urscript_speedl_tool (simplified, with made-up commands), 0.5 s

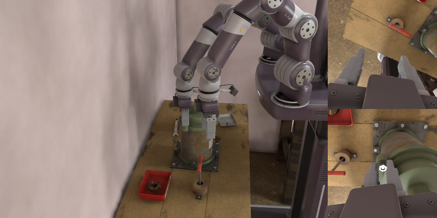R 54 759 1259, 1 100 0, -3 0 100, 18. L 123 653 1024, 1 100 0, -9 0 100, 66. Base. Camera 1728, -2 48 87, 100 5 0

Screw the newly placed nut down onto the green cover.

right: speedl(in_tool([0.000, -0.001, 0.000, -0.01, 0.01, -2.11]), a=5)
right: rq_move(205)
left: speedl(in_tool([0.000, 0.000, 0.000, 0.00, 0.00, 0.00]), a=5)
left: rq_move(76)
set_base([0.000, 0.000, 0.000])
